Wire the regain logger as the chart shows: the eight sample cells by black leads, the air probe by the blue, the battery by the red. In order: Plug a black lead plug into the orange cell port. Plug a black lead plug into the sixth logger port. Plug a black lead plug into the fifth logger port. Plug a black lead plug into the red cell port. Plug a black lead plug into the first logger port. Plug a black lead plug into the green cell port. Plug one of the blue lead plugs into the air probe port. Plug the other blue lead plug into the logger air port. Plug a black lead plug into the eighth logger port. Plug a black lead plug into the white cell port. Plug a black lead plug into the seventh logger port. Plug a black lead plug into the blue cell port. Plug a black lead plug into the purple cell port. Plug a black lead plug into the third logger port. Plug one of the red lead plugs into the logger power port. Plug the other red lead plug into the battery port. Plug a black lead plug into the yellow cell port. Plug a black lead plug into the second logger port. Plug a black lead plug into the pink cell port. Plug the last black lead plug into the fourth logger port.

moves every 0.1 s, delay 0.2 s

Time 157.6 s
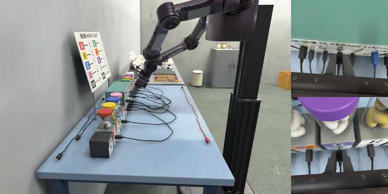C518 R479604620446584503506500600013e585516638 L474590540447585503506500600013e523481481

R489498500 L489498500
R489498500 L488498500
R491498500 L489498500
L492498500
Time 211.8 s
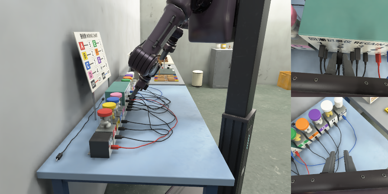C518 R526544609459585534563500577020e625495606 L475590528446584504507500600013e495523438

L494498500
L493498500
L493498500
L491498500
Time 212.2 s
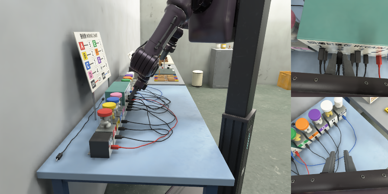C518 R526544609459585534563500577020e625495606 L473590528446584503507500600013e496524438

L490498500
L488498500
L489498500
L491498500
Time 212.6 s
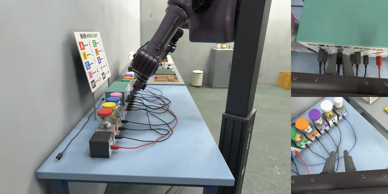C518 R527544609459585534563500577020e625495606 L472590528447585503507501600013e498525438

L492498500
L494498500
L496498499
L498498499
L500498499
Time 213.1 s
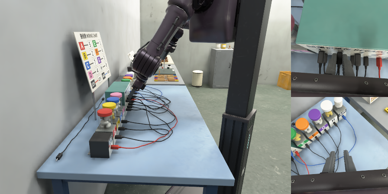C518 R526544609459585534563500577020e625495606 L472590528447585503507500600013e497524438

L502498499
L503498499
hold
hold
